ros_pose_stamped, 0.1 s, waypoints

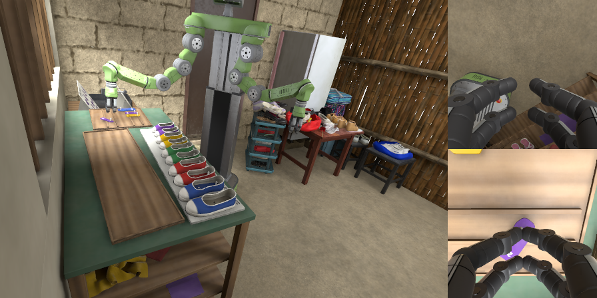R 492 -517 862, 6 -5 -100, 62 79 0, 0, tips 19 -6 146, 18 6 146, -18 6 147, -18 -6 147. L 200 563 930, 0 1 -100, 96 27 0, 12, tips 18 15 147, 18 -14 147, -18 -14 147, -18 14 147. Base. Camera 1630 598 1420, -86 -27 -44, -36 92 13
right_pose: {position: {x: 0.4922, y: -0.5165, z: 0.8621}, orientation: {x: 0.327, y: 0.944, z: -0.013, w: 0.039}}
right_gripper: {position: 0.0000}
right_thumb: {thumb_x: 0.0185, thumb_y: -0.0062, thumb_z: 0.1462}
right_index: {index_x: 0.0184, index_y: 0.0064, index_z: 0.1463}
right_middle: {middle_x: -0.0184, middle_y: 0.0061, middle_z: 0.1469}
right_ring: {ring_x: -0.0184, ring_y: -0.0061, ring_z: 0.1469}
left_pose: {position: {x: 0.2002, y: 0.5634, z: 0.9304}, orientation: {x: -0.605, y: -0.796, z: -0.002, w: 0.002}}
left_gripper: {position: 0.0124}
left_thumb: {thumb_x: 0.0184, thumb_y: 0.0146, thumb_z: 0.1468}
left_index: {index_x: 0.0184, index_y: -0.0138, index_z: 0.1466}
left_middle: {middle_x: -0.0184, middle_y: -0.0142, middle_z: 0.1467}
left_ring: {ring_x: -0.0184, ring_y: 0.0143, ring_z: 0.1467}
base: {forward: 0.0000, left: 0.0000, turn_left: 0.000}

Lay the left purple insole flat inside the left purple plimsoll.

right_pose: {position: {x: 0.4930, y: -0.5183, z: 0.8844}, orientation: {x: 0.352, y: 0.936, z: -0.008, w: 0.014}}
right_gripper: {position: 0.0049}
right_thumb: {thumb_x: 0.0185, thumb_y: -0.0132, thumb_z: 0.1462}
right_index: {index_x: 0.0184, index_y: 0.0134, index_z: 0.1463}
right_middle: {middle_x: -0.0184, middle_y: 0.0131, middle_z: 0.1460}
right_ring: {ring_x: -0.0184, ring_y: -0.0131, ring_z: 0.1460}
left_pose: {position: {x: 0.2000, y: 0.5632, z: 0.9306}, orientation: {x: -0.605, y: -0.796, z: -0.001, w: 0.002}}
left_gripper: {position: 0.0128}
left_index: {index_x: 0.0184, index_y: -0.0141, index_z: 0.1468}
left_middle: {middle_x: -0.0184, middle_y: -0.0145, middle_z: 0.1468}
left_ring: {ring_x: -0.0184, ring_y: 0.0146, ring_z: 0.1468}
base: {forward: 0.0003, left: 0.0004, turn_left: 0.000}
